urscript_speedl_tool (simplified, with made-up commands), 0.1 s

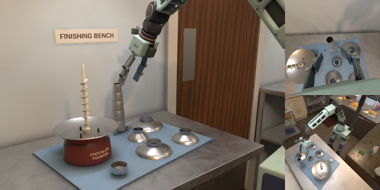R -53 188 1065, -38 87 30, 62 0 78, 79. Base. Camera 444, 0 24 97, 100 1 0

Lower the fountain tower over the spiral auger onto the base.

speedl(in_tool([0.003, 0.001, 0.170, 0.00, 0.00, 0.00]), a=5)
rq_move(109)
set_base([0.000, 0.000, 0.00])
